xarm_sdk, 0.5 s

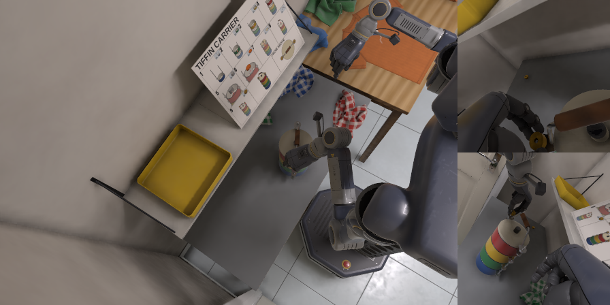R 375 -282 372, 3 13 -99, 25 96 14, 24, tips 15 20 124, 15 74 125, 6 44 74, -10 40 66, -22 39 60. L 355 64 262, 1 -1 -100, -70 -71 1, 16, tips 16 -32 124, 24 -63 126, 6 -63 125, -10 -43 56, -22 -42 51. Base. Camera 207 446 1484, 29 -21 -93, -82 -55 -13
right.set_servo_cartesian([375.1, -281.6, 372.3, 172.0, -0.1, 165.1])
right.set_gripper_position(217)
right.move_thumb(15.1, 19.5, 124.1)
right.move_index(15.3, 74.2, 124.9)
right.move_middle(6.1, 43.7, 74.3)
right.move_ring(-10.2, 39.9, 65.8)
right.move_little(-21.7, 38.6, 59.8)
left.set_servo_cartesian([354.7, 64.2, 261.5, 179.7, -0.8, -44.7])
left.set_gripper_position(138)
left.move_thumb(15.6, -32.1, 124.0)
left.move_index(24.3, -62.8, 125.5)
left.move_middle(6.3, -62.6, 124.9)
left.move_ring(-10.0, -42.8, 55.8)
left.move_little(-21.9, -41.9, 50.8)
base.move(0.0, 0.0, 0.0)

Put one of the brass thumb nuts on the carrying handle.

right.set_servo_cartesian([375.2, -281.5, 372.3, 172.0, -0.1, 165.1])
right.set_gripper_position(218)
right.move_thumb(15.3, 20.1, 124.2)
right.move_index(15.2, 73.4, 124.9)
right.move_middle(6.1, 43.8, 74.2)
right.move_ring(-10.3, 39.8, 65.7)
right.move_little(-21.4, 38.6, 59.9)
left.set_servo_cartesian([354.8, 64.5, 258.8, 179.8, 0.0, -48.7])
left.set_gripper_position(2)
left.move_thumb(17.0, -42.1, 121.0)
left.move_index(23.0, -56.1, 123.6)
left.move_middle(6.2, -59.4, 123.7)
left.move_ring(-10.3, -42.2, 56.0)
left.move_little(-21.2, -41.0, 51.5)
base.move(0.0, -0.1, 0.0)
